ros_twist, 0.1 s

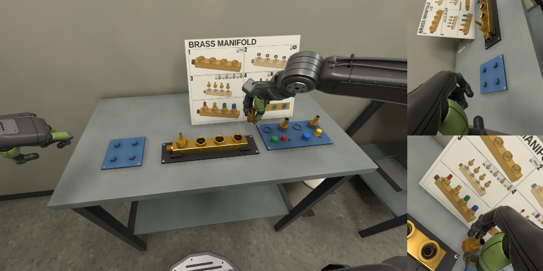R 498 -217 985, -1 0 -100, 99 14 -1, 25, tips 15 24 124, 24 64 125, 6 64 125, -10 42 57, -22 41 51. L 388 326 1021, 32 19 -93, -50 86 1, 22, tips 17 -21 106, 17 -73 107, 6 -43 74, -10 -40 66, -21 -39 60. Base. Head -7 47. Camera 100 -9 1346, 67 -8 -74, -12 -99 0

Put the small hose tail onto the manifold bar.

right_twist: {linear: {x: -0.025, y: 0.131, z: 0.000}, angular: {x: 0.04, y: -0.01, z: 0.75}}
right_gripper: {position: 0.010}
right_thumb: {thumb_x: 0.000, thumb_y: 0.000, thumb_z: 0.000}
right_index: {index_x: 0.000, index_y: 0.000, index_z: 0.000}
right_middle: {middle_x: 0.000, middle_y: 0.000, middle_z: 0.000}
right_ring: {ring_x: 0.000, ring_y: 0.000, ring_z: 0.000}
right_little: {little_x: 0.000, little_y: 0.000, little_z: 0.000}
left_twist: {linear: {x: 0.002, y: 0.003, z: -0.002}, angular: {x: 0.00, y: 0.00, z: 0.00}}
left_gripper: {position: 0.022}
left_thumb: {thumb_x: 0.000, thumb_y: 0.000, thumb_z: 0.000}
left_index: {index_x: 0.000, index_y: 0.000, index_z: 0.000}
left_middle: {middle_x: 0.000, middle_y: 0.000, middle_z: 0.000}
left_ring: {ring_x: 0.000, ring_y: 0.000, ring_z: 0.000}
left_little: {little_x: 0.000, little_y: 0.000, little_z: 0.000}
cmd_vel: {linear: {x: 0.000, y: 0.000}, angular: {z: 0.00}}
head: {pan: 0.00, tilt: 0.00}
